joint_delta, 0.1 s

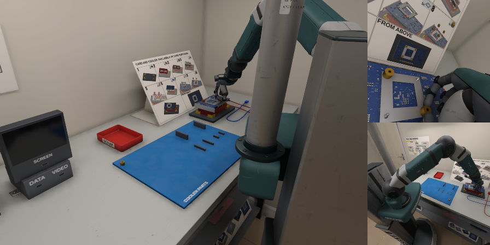R joints -29 56 81 6 0, 654 343 66, 0 0 -100, 88 48 0, 1, tips 13 35 107, 23 57 109, 6 44 69. Torso joints 715. Base. Camera -473 200 478, 87 25 -43, 29 -96 2

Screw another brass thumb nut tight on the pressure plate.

R500500501499500499t506505497i497495497m500500499 B500500500
